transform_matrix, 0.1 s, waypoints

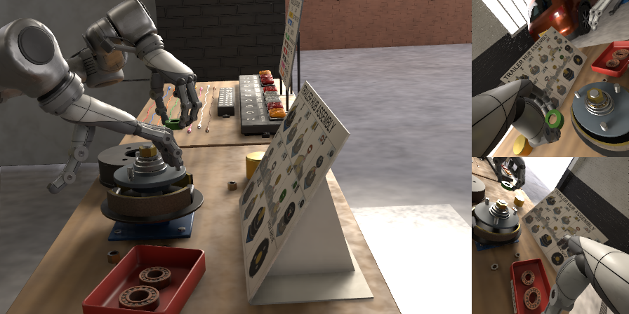R 589 -278 193, 0 -1 -100, 87 50 0, 104, tips 6 -39 115, 25 142 112, 6 142 112, -12 143 109. L 638 103 194, 0 0 -100, -87 49 0, 34, tips 14 -25 134, 26 -75 136, 7 -75 136, -11 -47 60. Base. Camera 789 -1104 487, -2 95 -30, 100 1 -4
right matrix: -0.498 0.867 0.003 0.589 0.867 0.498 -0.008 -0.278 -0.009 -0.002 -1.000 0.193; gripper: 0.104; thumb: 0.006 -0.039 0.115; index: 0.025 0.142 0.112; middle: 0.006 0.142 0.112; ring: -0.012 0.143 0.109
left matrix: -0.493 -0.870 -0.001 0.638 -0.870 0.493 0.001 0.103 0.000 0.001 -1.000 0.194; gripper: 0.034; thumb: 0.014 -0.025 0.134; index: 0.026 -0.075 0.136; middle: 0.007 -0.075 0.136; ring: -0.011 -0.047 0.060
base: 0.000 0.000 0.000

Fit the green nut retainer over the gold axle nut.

right matrix: -0.499 0.867 0.004 0.589 0.867 0.499 -0.008 -0.277 -0.008 -0.001 -1.000 0.193; middle: 0.007 0.142 0.112; ring: -0.012 0.143 0.108
left matrix: -0.501 -0.866 0.001 0.610 -0.866 0.501 -0.007 0.044 0.006 -0.005 -1.000 0.215; gripper: 0.020; thumb: 0.015 -0.040 0.131; index: 0.025 -0.068 0.134; middle: 0.006 -0.068 0.133; ring: -0.011 -0.046 0.060
base: 0.000 0.001 0.000
